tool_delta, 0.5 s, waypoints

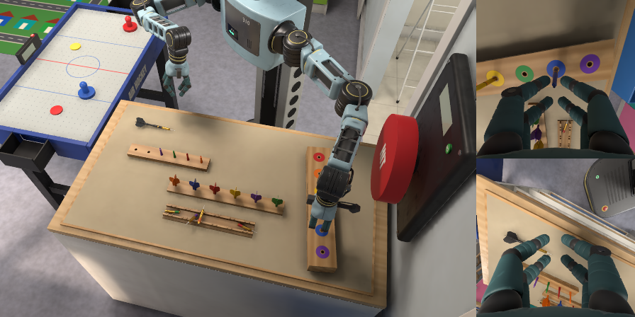R -234 1020 1054, -15 98 -12, 96 17 21, 16, tips 19 -16 131, 19 16 131, -19 16 131, -19 -16 131. L 237 1023 513, 2 100 2, -26 3 -96, 14, tips 19 14 131, 19 -16 132, -19 -12 130, -19 12 130. Base. Camera 1142, 0 81 58, 100 0 0

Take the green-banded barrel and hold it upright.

R500500500500500500501t500501500i500500500m500500500r500500500 L500500483500500500503t500502500i500499499m500495500r500505501 B500500500
